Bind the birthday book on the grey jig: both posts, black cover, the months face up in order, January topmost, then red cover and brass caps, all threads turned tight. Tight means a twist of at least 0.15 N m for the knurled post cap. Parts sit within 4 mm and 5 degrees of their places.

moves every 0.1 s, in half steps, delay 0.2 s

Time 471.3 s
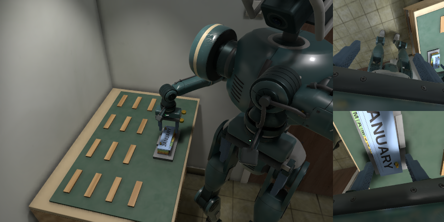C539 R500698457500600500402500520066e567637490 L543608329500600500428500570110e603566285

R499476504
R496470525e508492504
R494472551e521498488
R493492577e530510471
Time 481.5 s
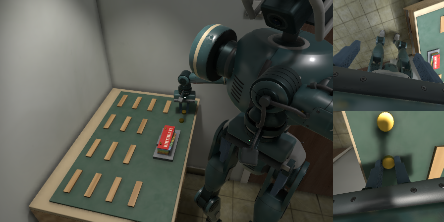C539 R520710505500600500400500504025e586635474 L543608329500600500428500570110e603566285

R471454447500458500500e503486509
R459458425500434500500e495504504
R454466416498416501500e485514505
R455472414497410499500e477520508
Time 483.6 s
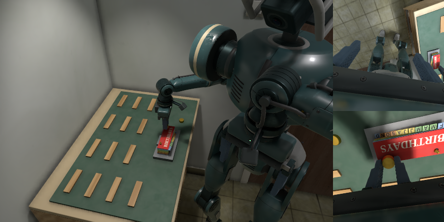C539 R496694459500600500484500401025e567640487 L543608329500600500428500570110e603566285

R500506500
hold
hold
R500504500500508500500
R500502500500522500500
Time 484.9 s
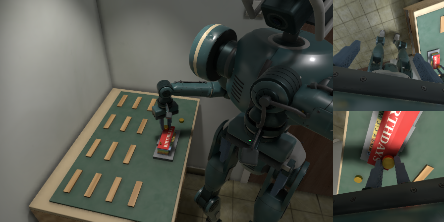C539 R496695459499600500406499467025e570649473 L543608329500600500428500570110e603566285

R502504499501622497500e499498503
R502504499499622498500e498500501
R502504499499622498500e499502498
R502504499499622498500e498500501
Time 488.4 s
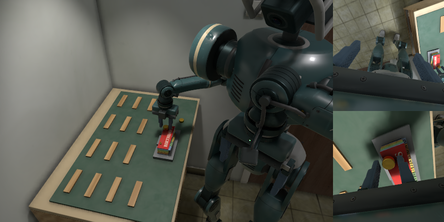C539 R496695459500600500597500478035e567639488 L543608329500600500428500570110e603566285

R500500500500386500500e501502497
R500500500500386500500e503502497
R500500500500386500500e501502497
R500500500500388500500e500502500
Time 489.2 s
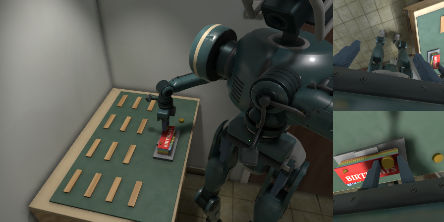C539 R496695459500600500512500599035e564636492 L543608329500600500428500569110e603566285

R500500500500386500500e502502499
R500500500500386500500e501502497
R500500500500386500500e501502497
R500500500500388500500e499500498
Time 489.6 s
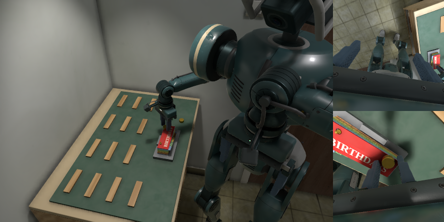C539 R496695459500600500434499575035e564636493 L543608329500600500428500570110e603566285

R500500500500388500500e500500500
R500500500500386500500e500500500
R500500500500386500500e501502497
R500500500500386500500e501502497
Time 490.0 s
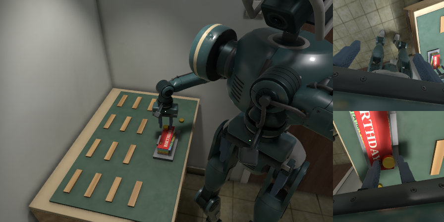C539 R496695459500600500400500501035e564636493 L543608329500600500428500570110e603566285

R500500500498386501500e501502497
R500500500498388501500e498496505
R500500500500388500500e486480522
R498500501501386502500e470458547
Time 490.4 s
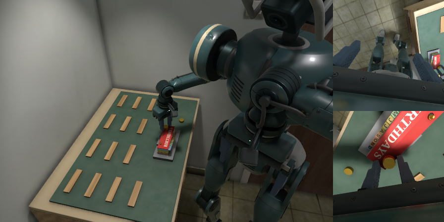C539 R496695459500600500433500425035e564636492 L543608329500600500428500570110e603566285

R499500503501394502479
R500500500500436500500
R500500500500490500500e497496503
R500500500500552500500e529534467
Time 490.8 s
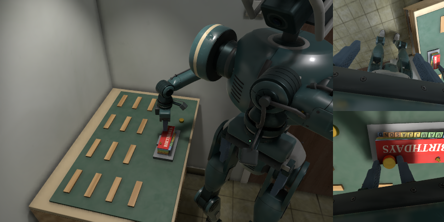C539 R496695459499600500509500400030e559628501 L543608329500600500428500569110e603566285

R502500499500596500500
R501500497499616498500e546566425
R501502497499620498500
R501502497500620500500e537562411
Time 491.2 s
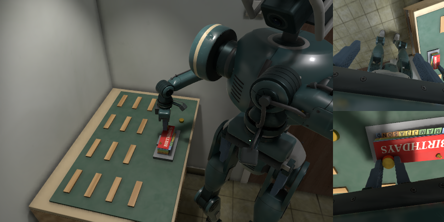C539 R496695459499600501482500402025e562633496 L543608329500600500428500569110e603566285

R503502497500620500500
R503502497500620500500e518542424
R502502499499620498500e508522457
R502502499499620498500e501506491
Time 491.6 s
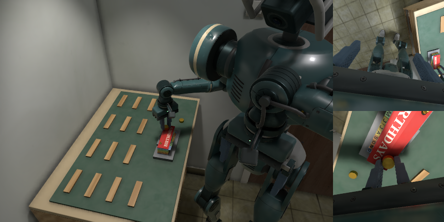C539 R496695459500600501412500453025e570646478 L543608329500600500428500570110e603566285

R502502499499620498500e499500503
R503502501501620497500e500502500
R503502501501620497500e498500501
R502502499499620498500e498498505
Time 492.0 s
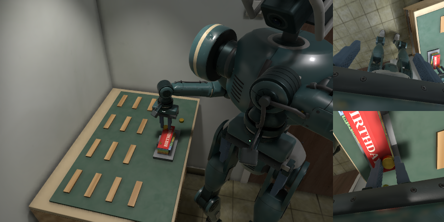C539 R496695459499600500408499539025e571649472 L543608329500600500428500570110e603566285

R502502499499620498500e499498504
R502502499499622498500e498498505
R502502499499622498500e499500503
R502502499499620498500e499502498
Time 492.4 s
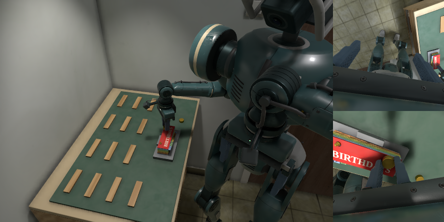C539 R496695459499600500473500596025e571649472 L543608329500600500428500570110e603566285

R503502501499620498500e498500501
R501502502501620497500e499500503
R501502502501620497500e499500498
R503502501501620497500e499498503
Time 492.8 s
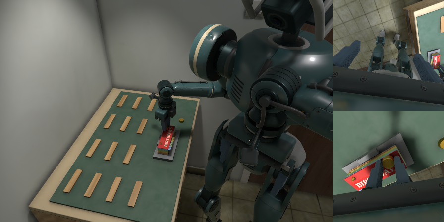C539 R496695459499600500558501581024e571649472 L543608329500600500428500569110e603566285

R503502503501622497500e499500504
R503502503501622497500e497498510
R505502502501622496500e498498505
R504502501501620496500e497500499
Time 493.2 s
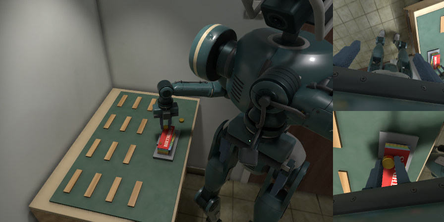C539 R496695459498600499600502505024e571649472 L543608329500600500428500569110e603566285

R504502501501614496500e499502496
R504502499501588496500e499504496
R504502499499556498500e498498505
R504502499499528498500
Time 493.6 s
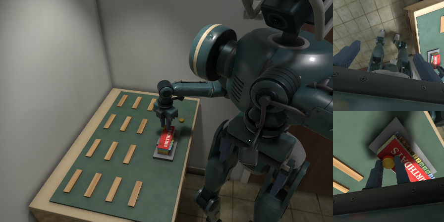C539 R496695459499600500568501426024e571649472 L543608329500600500428500570110e603566285

hold
R502502499
hold
R500500500500500500500
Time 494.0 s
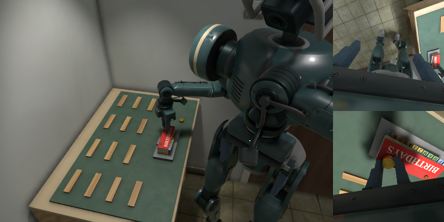C539 R496695459499600501545501411024e571649472 L543608329500600500428500570110e603566285

hold
hold
hold
R502500499499498498511
R502500499499488498500e498500501
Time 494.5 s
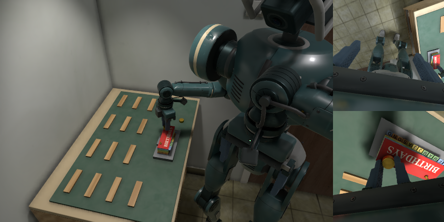C539 R496695459499600501545501411024e571649472 L543608329500600500428500570110e603566285

R502500499499450498500e496494514
R498500501498408501500
R499500503498388501500
R499500503500386500500
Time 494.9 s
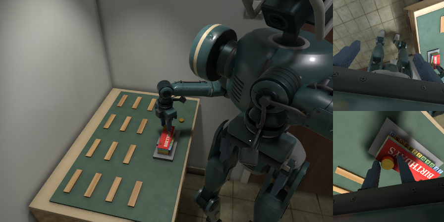C539 R496695459500600500566500425035e571649473 L543608329500600500428500570110e603566285

R498498501500386500500
R500498500498384501500e478460552
R502500499498384501500e492482520
R500500500498386501500e499496503
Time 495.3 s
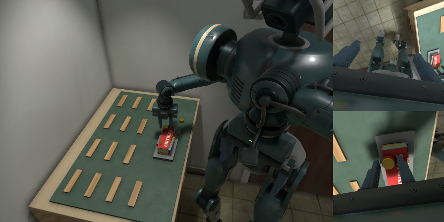C539 R496695459500600501600500501035e566639490 L543608329500600500428500570110e603566285

R500500500500386500500e500500500
R500500500501384502500e500500500
R500500500500384500500e500502500
R500500500500384500500e498500501
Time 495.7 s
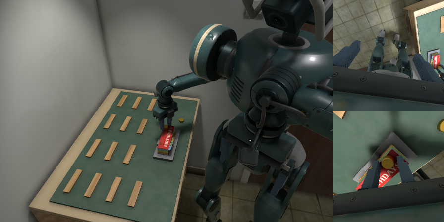C539 R496695459500600500565500576035e565636492 L543608329500600500428500570110e603566285

R498500501500384500500e500500500
R500500500500384500500e500500500
R500500500500384500500e500500500
R500500500500384500500e501500502
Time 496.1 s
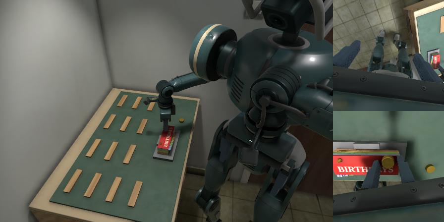C539 R496695459500600500485500599035e564636492 L543608329500600500428500570110e603566285

R500500500500384500500e500500500
R500500500500384500500e500500500
R500500500500384500500e500500500
R500500500500384500500e500500500
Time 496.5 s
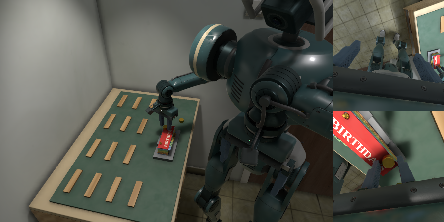C539 R496695459500600500415500553035e564636493 L543608329500600500428500570110e603566285

R500500500498384501500e500500500
R500500500498384501500e501498502
R500500500500386500500e500500500
R500500500501384502500e500500500
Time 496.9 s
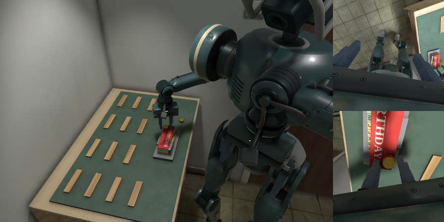C539 R496695459500600500405500470035e564636493 L543608329500600500428500569110e603566285

R500500500500384500500e502500499
R500500500500384500500e492488513
R498500501500384500500
R498500501500392500479e456448557
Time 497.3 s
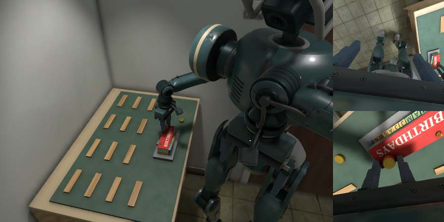C539 R496695459500600500460500408035e564636493 L543608329500600500428500570110e603566285

R500500500500436500500
R500500500498490501500
R500500500498550501500
R502500499500596500500e544554443
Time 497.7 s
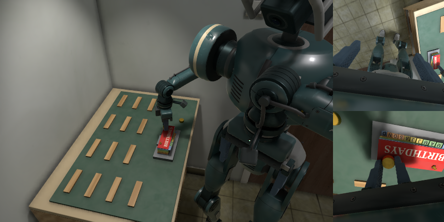C539 R496695459500600500519500402026e558628502 L543608329500600500428500570110e603566285

R501500497500618500500
R501500497500620500500e543566415
R501502497499620498500
R501502497499620498500e526558404
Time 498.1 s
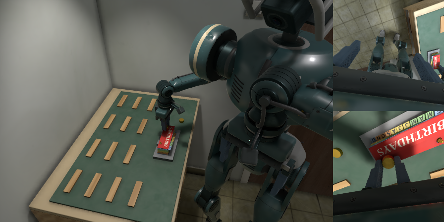C539 R496695459499600500452500412025e565637492 L543608329500600500428500569110e603566285

R503502497500620500500e517542422
R504502499500620500500e509516465
R502502499499620498500e501502496
R503502501499620496500e497502499
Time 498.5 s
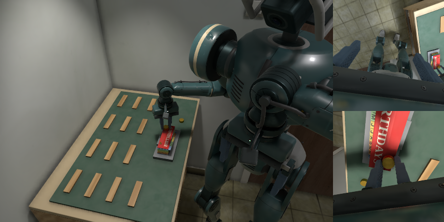C539 R496695459499600500401499483025e571648473 L543608329500600500428500570110e603566285

R503502501501620496500e498502501
R502502499501620497500e498500505
R502502499501620497500e499500504
R502502499499620498500e498498507
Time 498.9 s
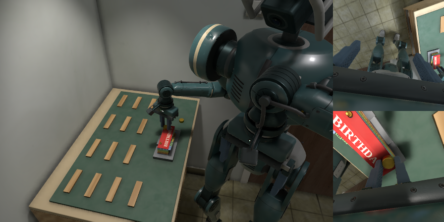C539 R496695459499600500425499566025e571649472 L543608329500600500428500570110e603566285

R502502499499620498500e499498504
R502502499499620498500e499500498
R502502499499620498500e499498503
R500502500499620498500e499500503
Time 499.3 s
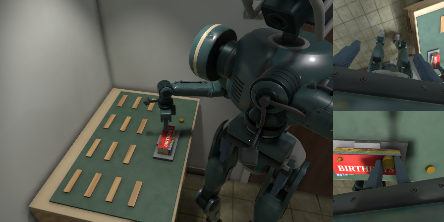C539 R496695459499600500505500600025e571649472 L543608329500600500428500570110e603566285

R501502502502620499500e499502498
R501502502502620499500e499498503
R503502501501622497500e499498504
R503502503501622497500e498498505
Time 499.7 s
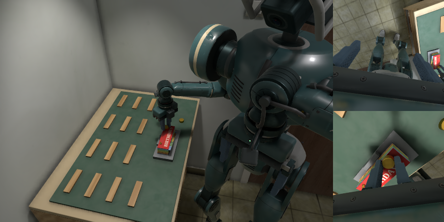C539 R496695459499600500581501559025e571649472 L543608329500600500428500569110e603566285

R505502502501620496500e498498505
R505502502501620496500e498500501
R504502501501620496500e497502499
R504502501501616496500e498502501
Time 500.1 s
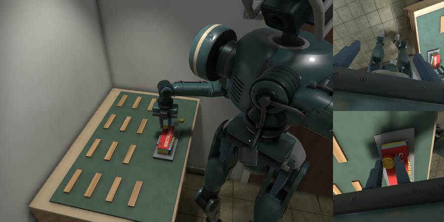C539 R496695459498600500597501474025e571649472 L543608329500600500428500569110e603566285

R504502499499588496500e498500501
R504502499499556498500e499500503
R504502499499528498500
hold
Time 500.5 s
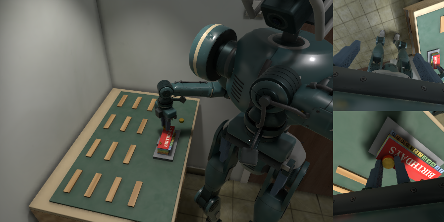C539 R496695459499600500554501416025e571649472 L543608329500600500428500570110e603566285

hold
hold
R500500500500500500500
hold
hold
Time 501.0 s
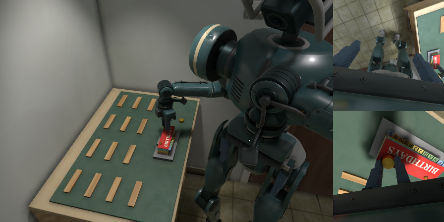C539 R496695459499600500547501412025e571649472 L543608329500600500428500569110e603566285

hold
R502500499499498498510
R501500497499488498500
R499500498500450500500
R498498501500410500500e484458575
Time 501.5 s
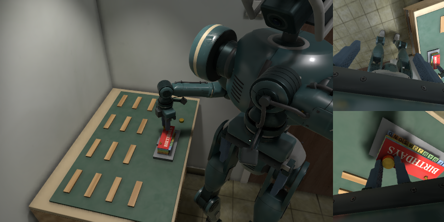C539 R496695459499600500547501412029e571649472 L543608329500600500428500570110e603566285

R499498503500390500500
R499500503498386501500
R500500500498386501500e479460556
R500500500500386500500e491484522
